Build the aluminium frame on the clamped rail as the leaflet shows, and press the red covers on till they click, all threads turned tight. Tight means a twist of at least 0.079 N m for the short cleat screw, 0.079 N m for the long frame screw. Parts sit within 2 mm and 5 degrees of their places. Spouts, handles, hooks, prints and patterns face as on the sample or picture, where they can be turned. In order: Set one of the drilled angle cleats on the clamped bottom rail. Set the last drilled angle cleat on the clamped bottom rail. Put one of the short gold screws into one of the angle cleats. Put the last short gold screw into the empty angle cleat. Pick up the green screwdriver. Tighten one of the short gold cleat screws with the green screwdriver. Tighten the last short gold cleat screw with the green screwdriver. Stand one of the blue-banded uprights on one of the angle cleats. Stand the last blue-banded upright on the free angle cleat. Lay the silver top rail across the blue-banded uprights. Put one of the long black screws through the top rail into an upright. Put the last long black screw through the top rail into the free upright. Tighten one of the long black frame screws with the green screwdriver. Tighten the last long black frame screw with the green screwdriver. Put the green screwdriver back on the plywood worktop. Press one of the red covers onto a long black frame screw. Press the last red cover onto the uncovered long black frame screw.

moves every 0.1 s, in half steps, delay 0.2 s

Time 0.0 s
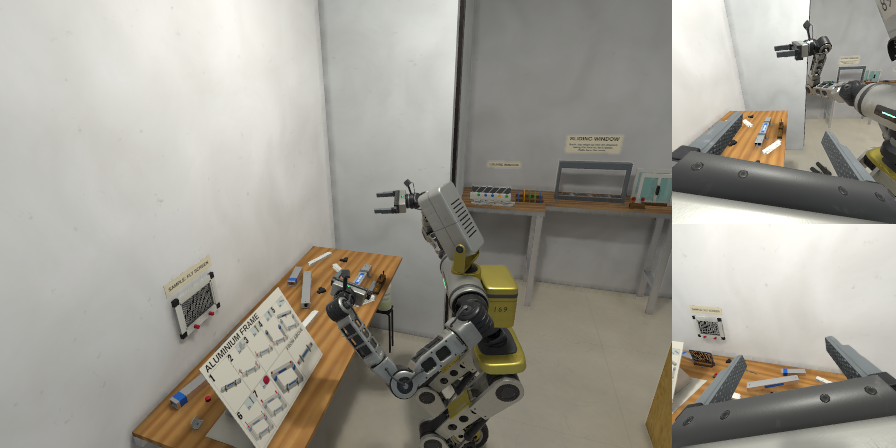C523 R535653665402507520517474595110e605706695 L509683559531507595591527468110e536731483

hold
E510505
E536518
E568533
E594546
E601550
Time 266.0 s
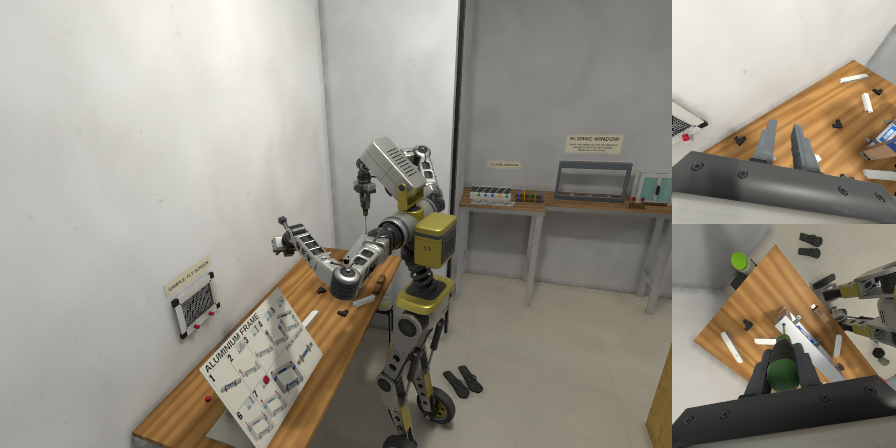C523 R526677716500600500563500422028e597620732 L435678606458564564590519540022e498661514

R500496500500414500500
R500500500500396500500e500516510
R500500500500394500500
R500498500500394500500
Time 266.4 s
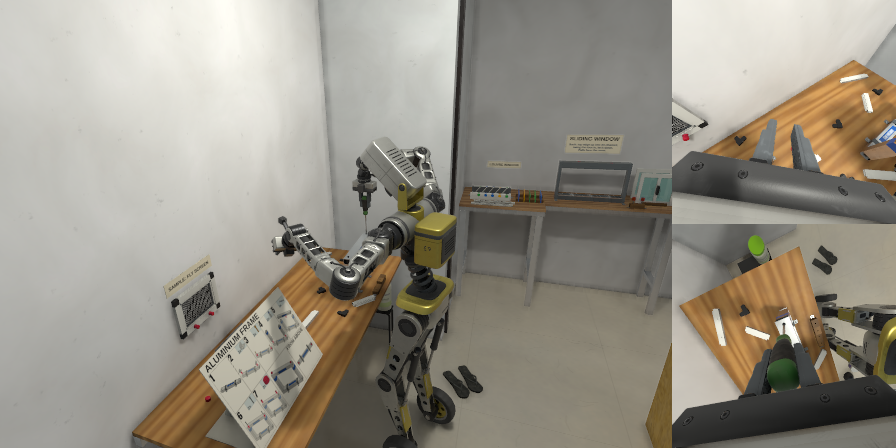C523 R526676716500600500597500476028e597622734 L435678607458564564590519540022e498661514

R501500502500394500500
R501500502500394500500e499516508
R500500500500392500500
R500500500500392500500
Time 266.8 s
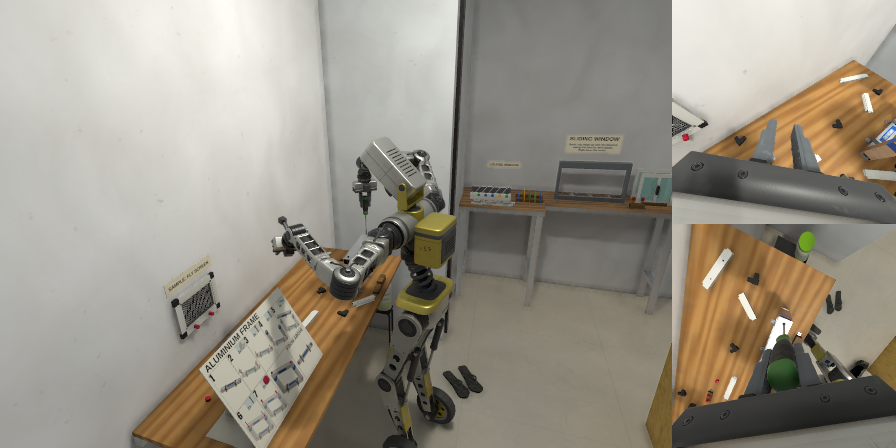C523 R527675716500600500585500553028e596627736 L435678607458564564590519540022e498661514

R498500501500394500500e496516508
R498500501500394500500
R500500500500394500500
R500500500500394500500e496512505
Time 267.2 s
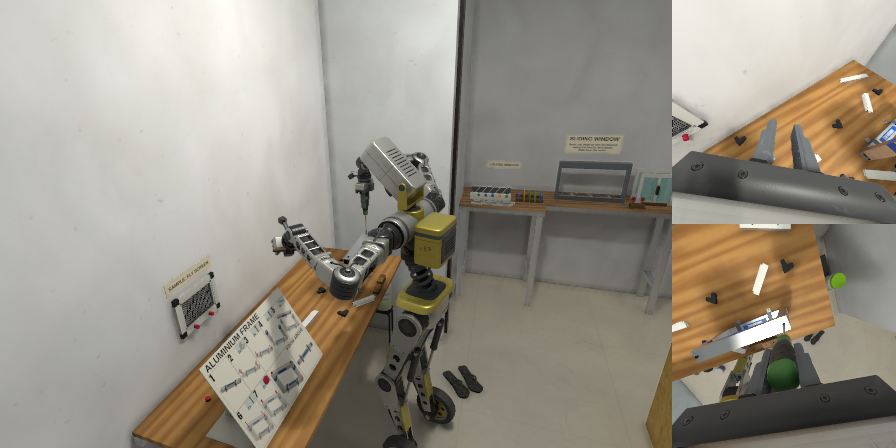C523 R526676716500600500521500598028e595630738 L435678607458564564590519540022e498661514

R500500500500392500500
R500498500500392500500
R500500500500394500500e495512504
R500500500500394500500
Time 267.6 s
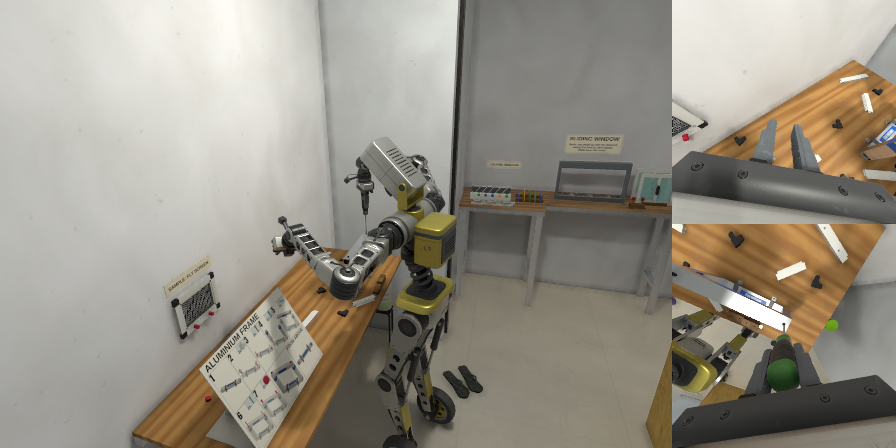C523 R526676716500600500453500588028e594634739 L435678606458564564590519540022e498661514

R499500498500392500500
R497500500500392500500
R500500500500394500500e494508502
R500498500500394500500
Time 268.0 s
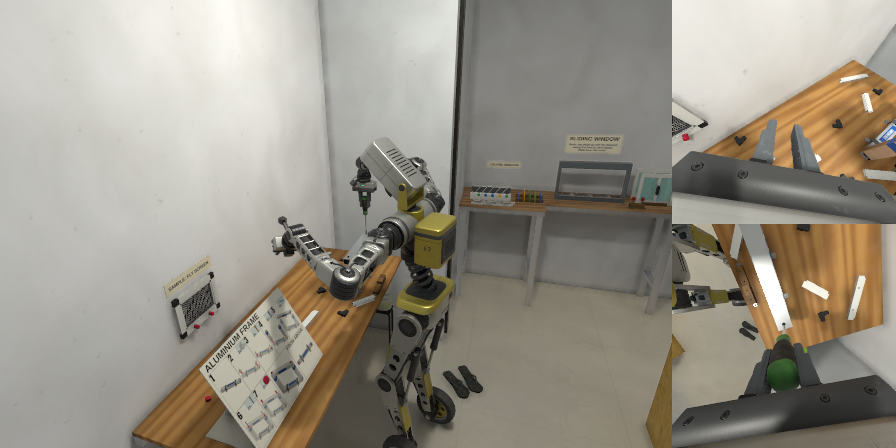C523 R526676716500600500404500527028e592637740 L435678606458564564590519540022e498661514

R500498500500392500500
R500500500500392500500
R500502500500400500500e497508502
R502508499500438500500
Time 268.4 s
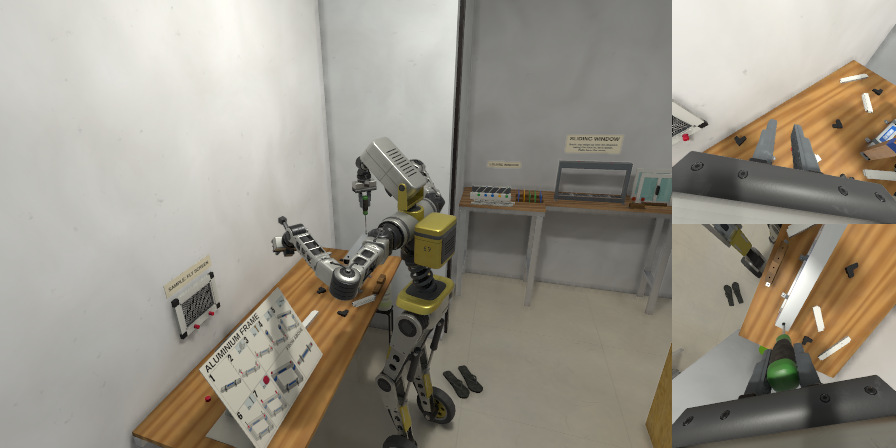C523 R526676716500600500419500442028e591639741 L435678607458564564590519540022e498661514

R502512499502486499500
R500508500500538500500
R498506501500578500500
R498504501500598500500
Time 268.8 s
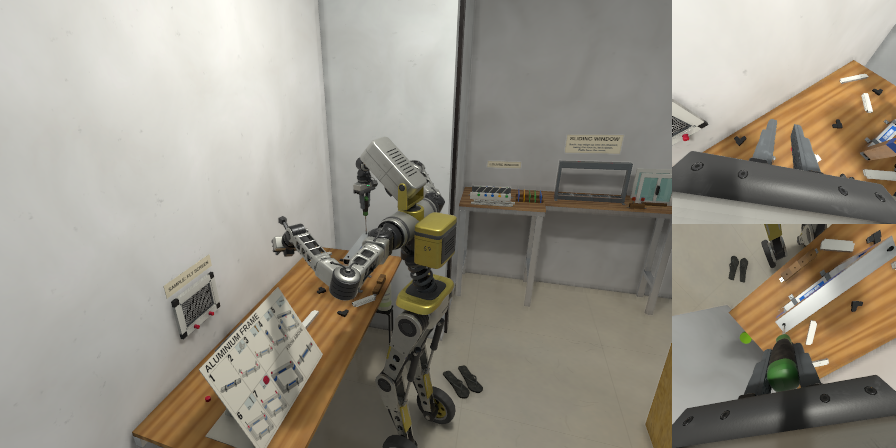C523 R526677716500600500417500443028e592640741 L435678606458564564590519540022e498661514

R498504501500602500500e505486496
R500504500500602500500
R500504500500602500500
R501504502500600500500
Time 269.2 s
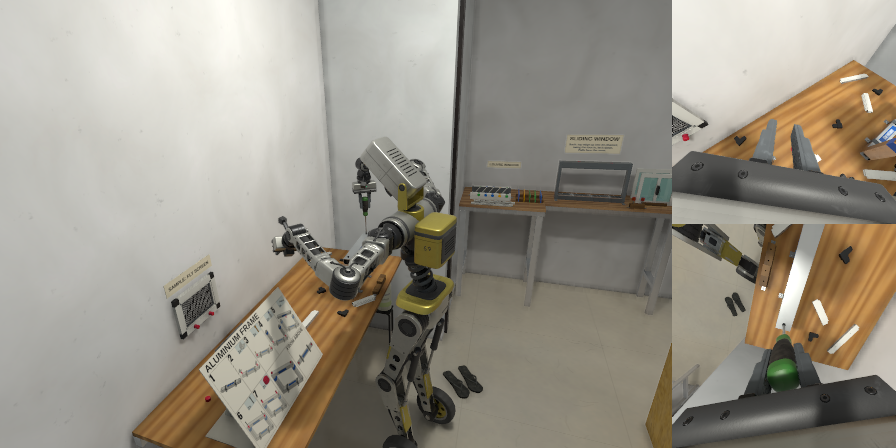C523 R526677716500600500401500515028e592637740 L435678606458564564590519540022e498660514

R501504502500600500500e509486496
R500504500500602500500
R500504500500602500500
R500504500500602500500
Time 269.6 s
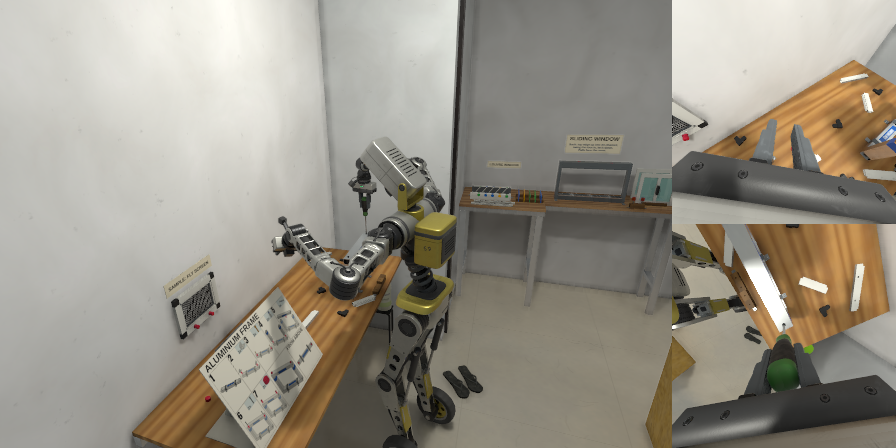C523 R526677716500600500437500578028e593635739 L435678606458564564590519540022e498661514

R500504500500602500500e506486495
R500504500500602500500
R500504500500594500500
R500504500500560500500
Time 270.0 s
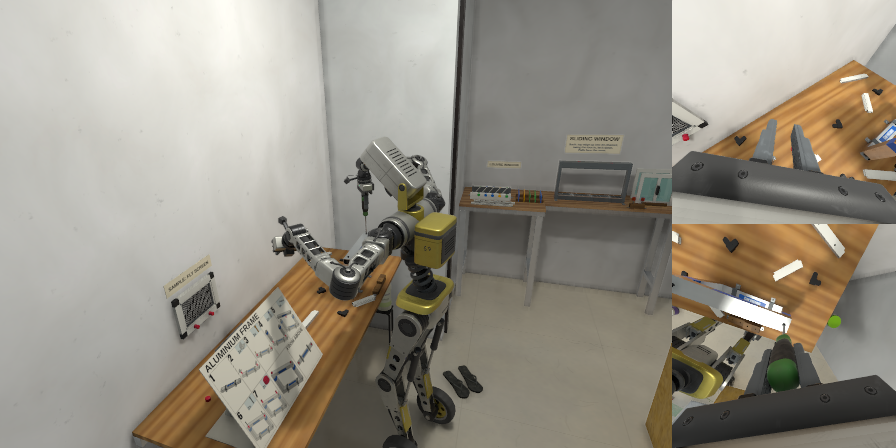C523 R526677716500600500507500600028e594632739 L435678606458564564590519540022e498661514

hold
hold
hold
R500504500500548500500e504490495
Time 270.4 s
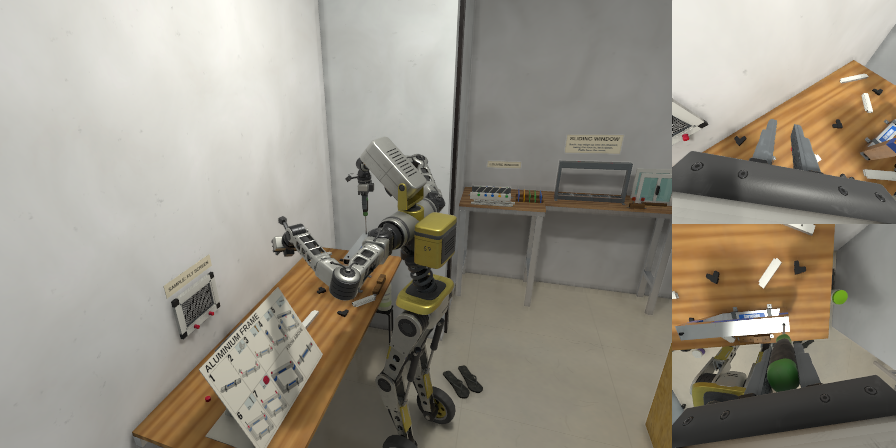C523 R526677716500600500524500597028e595632738 L435678606458564564590519540022e498661514

R500504500500592500500
R500504500500610500500
R500504500500604500500e505482494
R500504500500568500500
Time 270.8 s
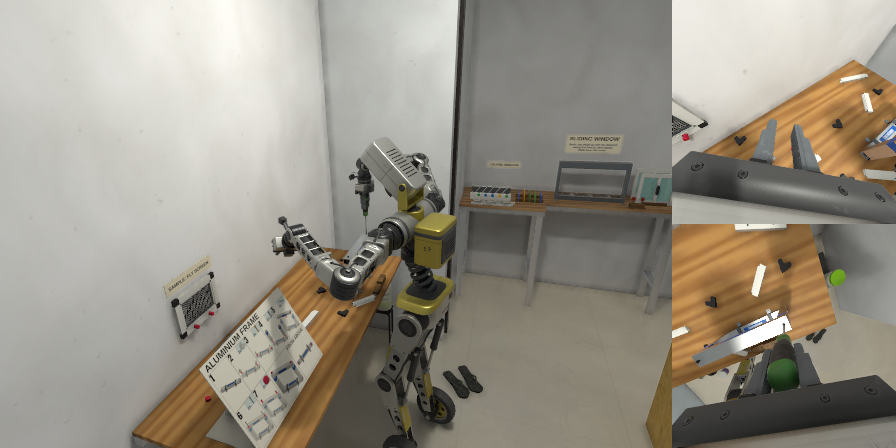C523 R527677716500600500569500572028e595630737 L435678606458564564590519540022e498661514

hold
hold
hold
R500504500498492501500
